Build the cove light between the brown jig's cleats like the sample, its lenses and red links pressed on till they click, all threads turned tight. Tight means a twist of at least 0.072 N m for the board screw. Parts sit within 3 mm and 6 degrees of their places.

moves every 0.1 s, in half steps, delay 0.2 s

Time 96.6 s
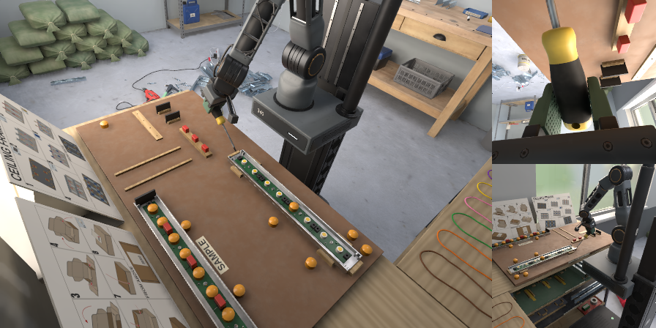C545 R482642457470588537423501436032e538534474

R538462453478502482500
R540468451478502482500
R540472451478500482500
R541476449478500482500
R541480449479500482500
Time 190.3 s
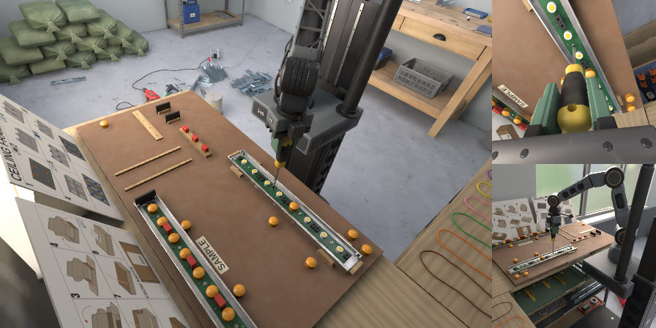C545 R531625391500600501594499535031e550536463

R500492500500466500500
R498484500500430500500
R498486498500404500500
R498494498500388500500
R500500498500384500500
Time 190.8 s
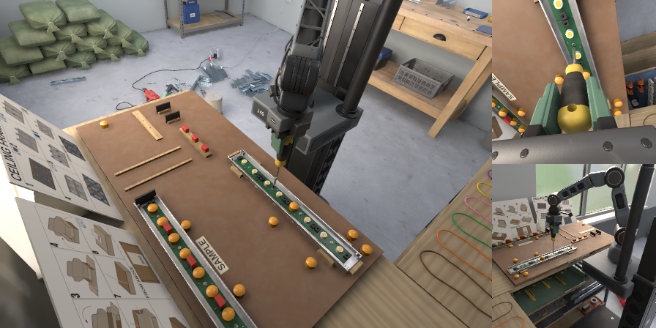C545 R531623391500600501582499557031e550535464

R500500498500382500500
R500500498500382500500
R500500498500382500500
R500500498500380500500
R500500500500382500500
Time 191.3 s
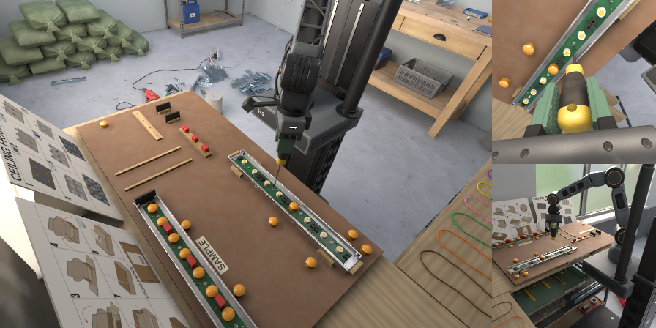C545 R531623390500600501499499600031e550536463

R500500500500382500500
R502500500500382500500
R502500498500382500500
R502500500500382500500
R502500500500380500500
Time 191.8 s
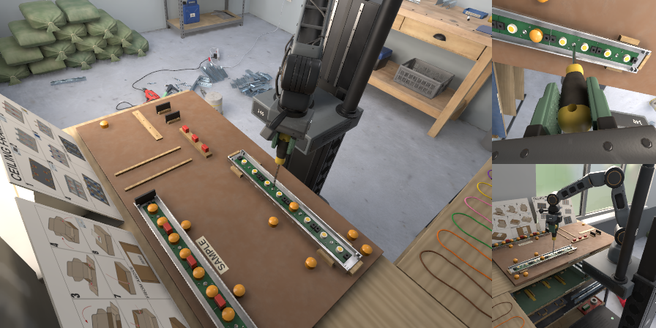C545 R531623390500600501405500532031e550536463

R502500500500380500500
R500500500500382500500
R500502502500382500500
R500502502500382500500
R502500502500382500500
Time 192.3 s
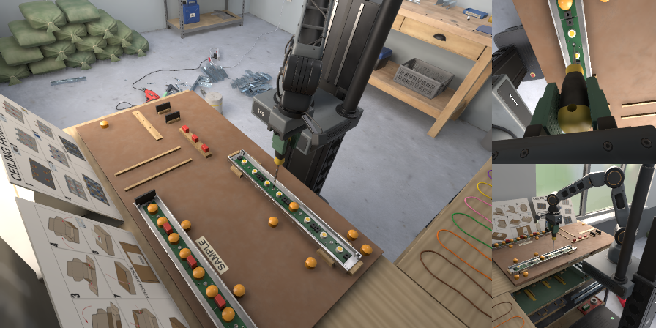C545 R532623390500600501422501437031e550536463

R502506502500382500500
R500512502500398500500
R500510502500480500500
R500506500500566500500
R500504498500608500500
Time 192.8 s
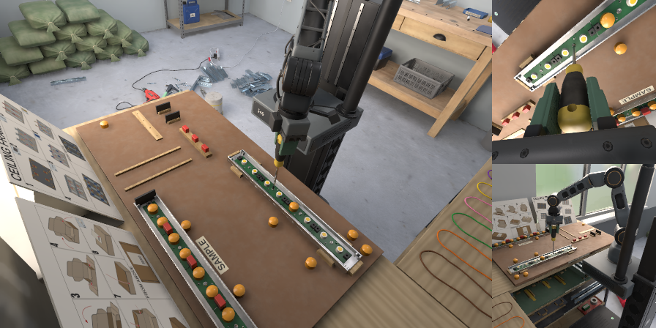C545 R532625390500600501529501404031e550536463

R498504498500616500500
R498504498500616500500
R498504500500618500500
R498504500500618500500
R498504500500616500500
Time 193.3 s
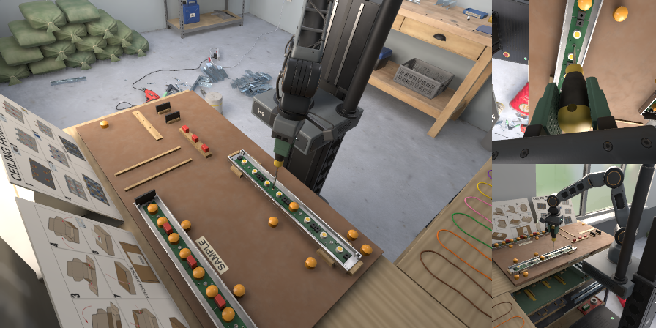C545 R532625390500600501446501416031e550536463

R498504500500618500500
R498504500500618500500
R498504500500616500500
R498504500500616500500
R498504502500618500500
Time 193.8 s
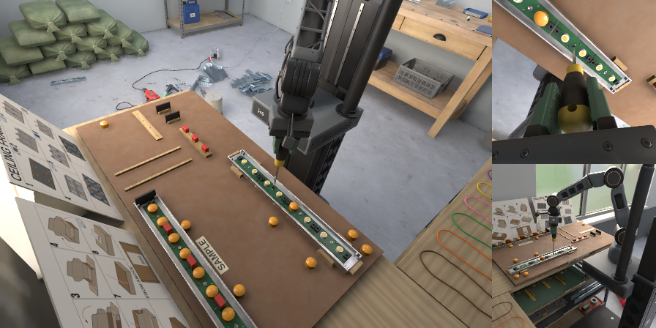C545 R532625390500600501400500498031e550536462

R498504502500618500500
R498504502500616500500
R500504502500618500500
R500504502500618500500
R500504502500616500500
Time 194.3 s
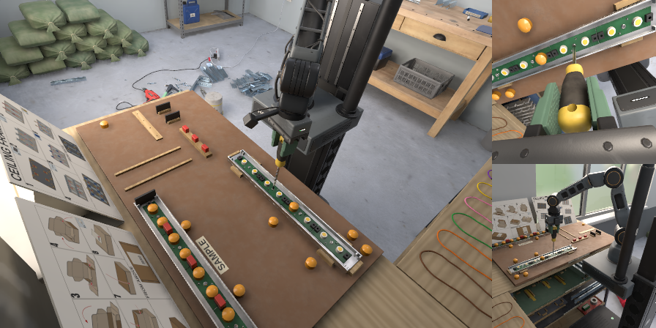C545 R531625390500600501461499592031e550536462

R500506502500616500500
R500506502500618500500
R500506502500618500500
R502506502500610500500
R502506500500570500500
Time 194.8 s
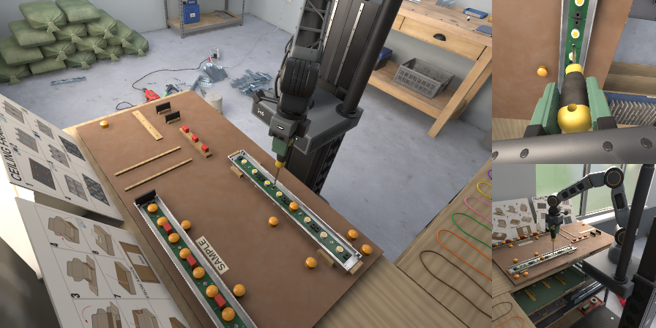C545 R531625391500600501554499584031e550536463

R500506500500526500500
hold
hold
R500496500500470500500
R500486500500434500500
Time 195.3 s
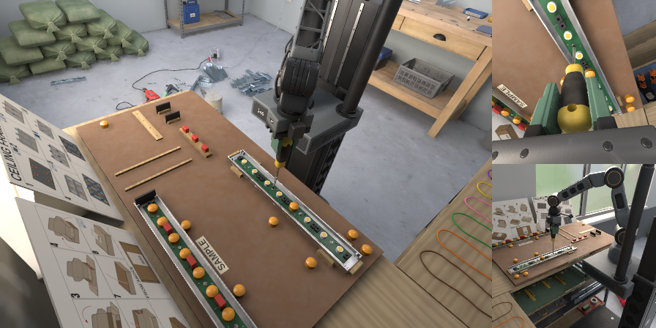C545 R532625391500600501593499536031e550536463

R498486500500406500500
R498494500500390500500
R498500498500384500500
R500502498500382500500
R500500498500382500500
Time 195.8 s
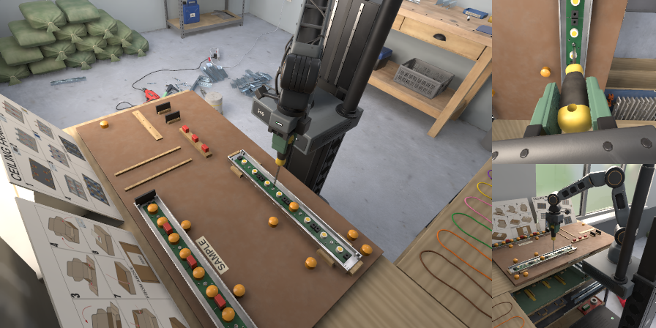C545 R531623391500600501561499579031e550535464

R500500498500380500500
R500500498500382500500
R500500498500382500500
R500500500500382500500
R502500500500382500500
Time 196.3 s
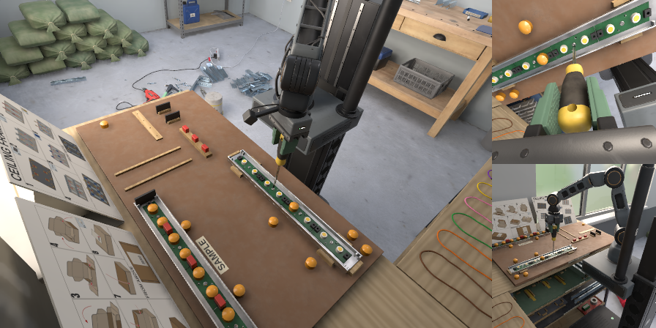C545 R531623390500600501455499590031e550536463

R502500500500382500500
R502500500500382500500
R502502500500382500500
R502500500500382500500
R502500502500380500500
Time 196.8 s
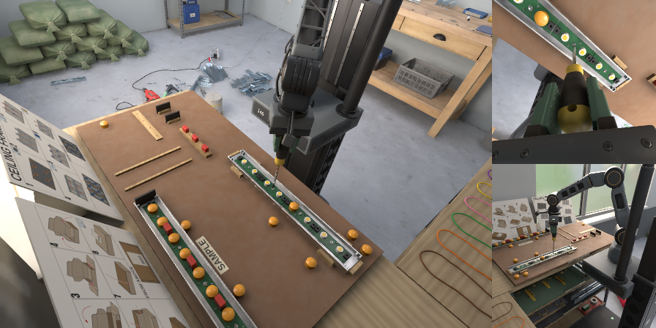C545 R532623390500600501401500488031e550536463

R500500502500382500500
R500500502500382500500
R500502502500382500500
R500508502500382500500
R500512502500398500500
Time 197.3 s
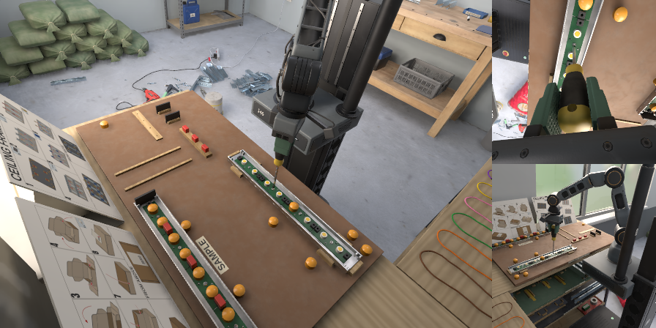C545 R532624390500600501457501410031e550536463

R500510500500478500500
R500508500500566500500
R500508498500608500500
R500508498500616500500
R498508498500616500500
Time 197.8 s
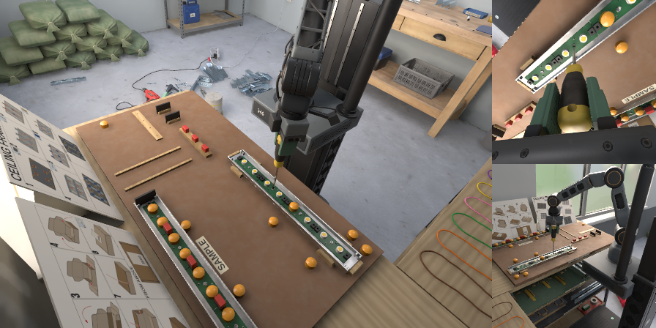C545 R532625390500600501518501402031e550536463

R498508498500618500500
R498508498500618500500
R498508500500618500500
R498508500500618500500
R498508500500616500500
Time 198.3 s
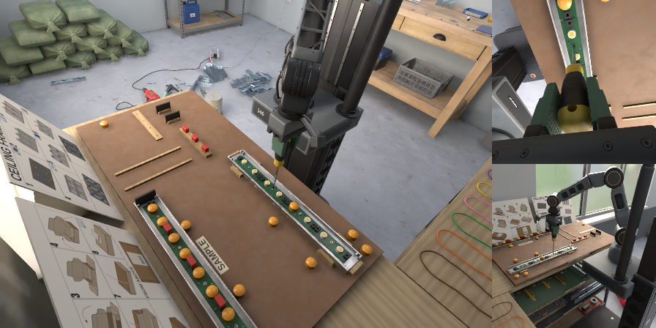C545 R532625390500600501416500446031e550536462

R498508500500616500500
R498508500500618500500
R498508502500618500500
R498508502500618500500
R500508502500618500500
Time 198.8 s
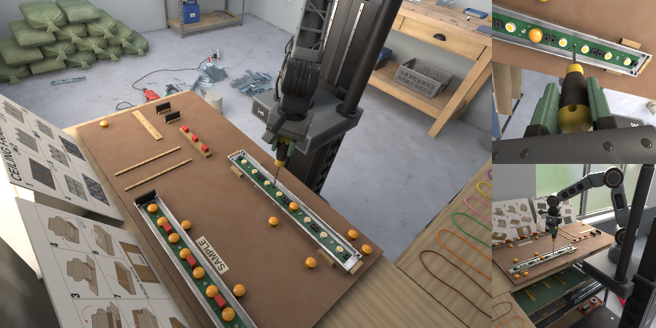C545 R532625390500600501413499549031e550536462

R500508502500618500500
R500508502500618500500
R500508502500616500500
R500508502500616500500
R500508502500618500500
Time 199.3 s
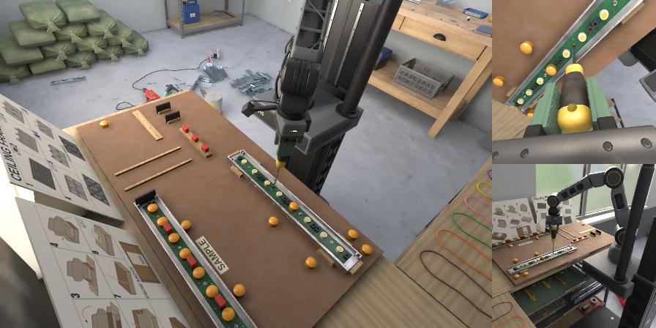C545 R531625390500600501493499600031e550536463

R500508502500618500500
R502508500500610500500
R500508500500570500500
R500508500
hold
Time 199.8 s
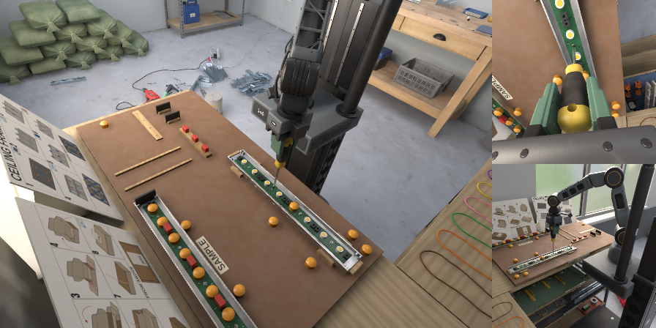C545 R532625391500600501589500545031e550536463

hold
R500498500500470500500
R500490500500434500500
R498490500500408500500
R498496500500390500500
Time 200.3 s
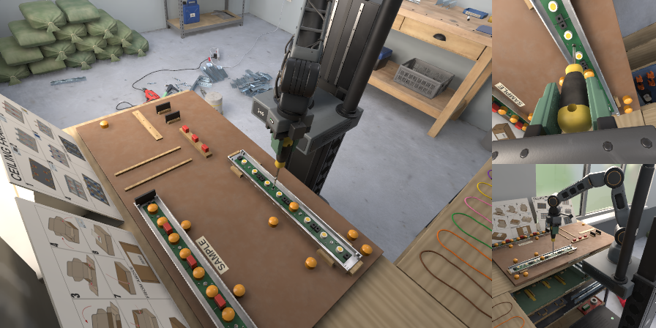C545 R532625391500600501590500544031e550536463

R498502498500382500500
R500504498500382500500
R500508498500382500500
R500514498500398500500
R500510500500480500500
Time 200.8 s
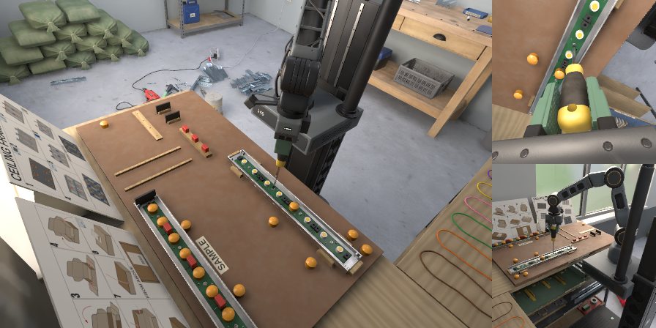C545 R531624390500600501511499599031e550536463

R500512502500570500500
R500510502500610500500
R500510502500618500500
R500510502500620500500
R500510502500620500500
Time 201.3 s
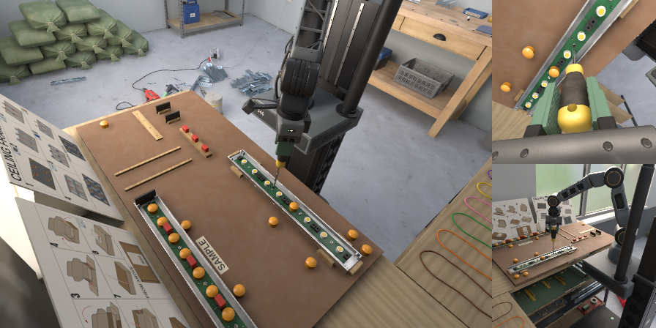C545 R531625390500600501515499599031e550536463

R502510502500620500500
R502510500500612500500
R500510500500572500500
R500510500
R500510500500506500500
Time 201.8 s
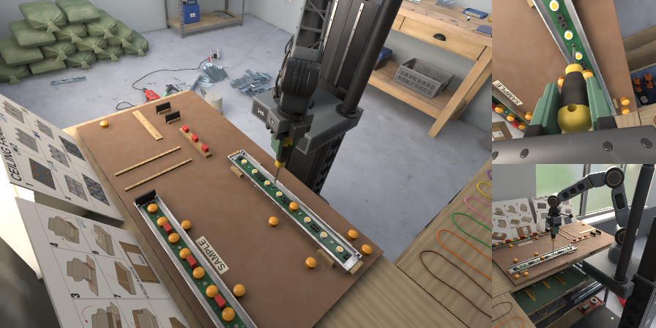C545 R532625391500600501594500533031e550536463

hold
hold
R500508500500494500500
R500506500500484500500
R498498500500476500500
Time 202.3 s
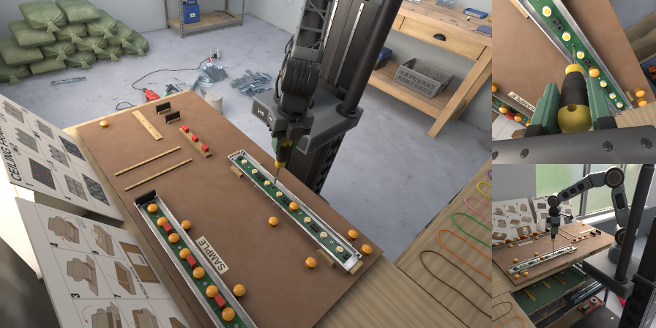C545 R532625391500600501597500523031e550536463

R498490500500464500500
R498488500500432500500
R500494500500402500500
R500500498500390500500
R498502498500388500500
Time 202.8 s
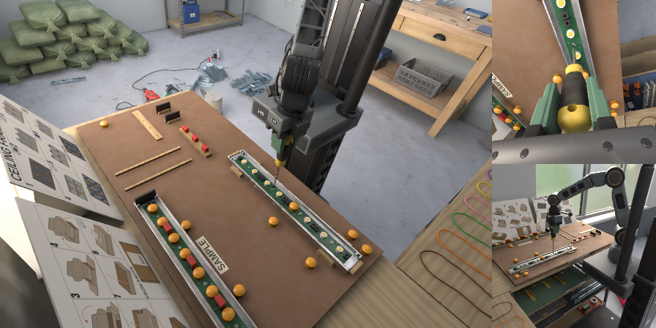C545 R531624391500600500578500563031e550535464

R498502498500388500500
R500502500500386500500
R500500500500386500500
R500500498500388500500
R500502498500388500500
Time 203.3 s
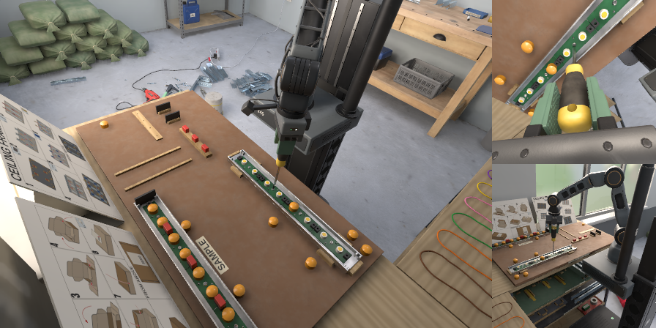C545 R531624390500600500483500599031e550536463

R500502498500386500500
R502500500500386502500
R502502500500386502500
R502508500500386500500
R500512500502402500500
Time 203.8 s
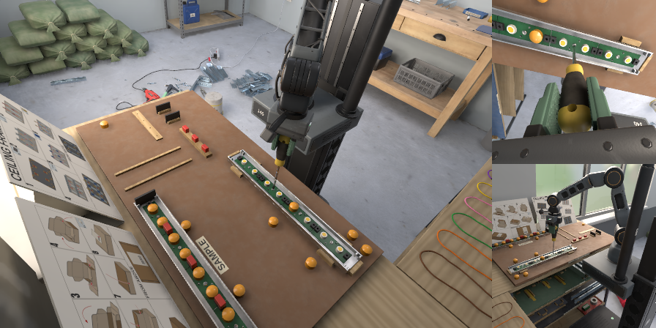C545 R532624390500600500405500532031e550536463

R500512500500482500500
R498512500500568500500
R498512500500608500500
R498510500500606500500
R498510502500568500500
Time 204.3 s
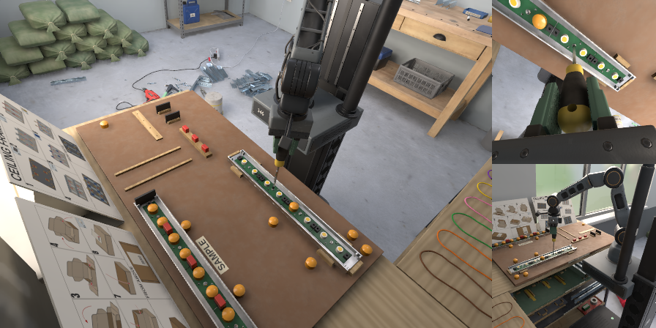C545 R532625390500600501401500516031e550536462

hold
R500510500500506500500
hold
hold
R500510502500544500500
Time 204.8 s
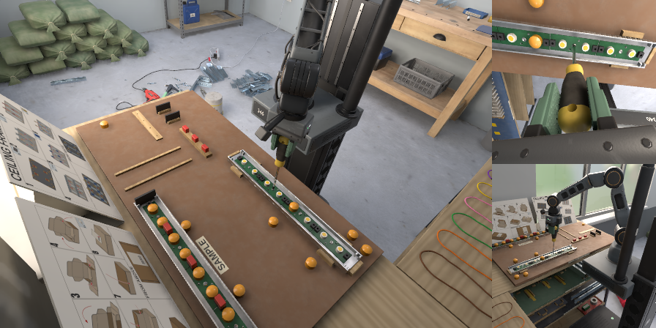C545 R531625390500600501415500553031e550536462

R498510502500588500500
R498510502500604500500
R498510502500598500500
R500510502500562500500
R500510500500524500500
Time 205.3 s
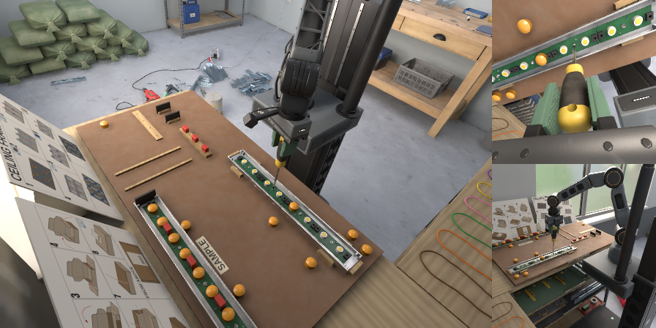C545 R531625390500600501461499592031e550536462

hold
hold
R500510502500544500500
R500510502500588500500
R500510502500604500500
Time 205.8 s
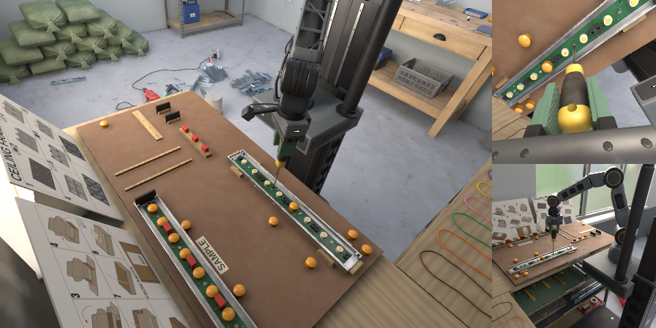C545 R531625390500600501482499598031e550536462

R500510500500598498500
R500510500500562500500
R500510500500524500500
hold
hold
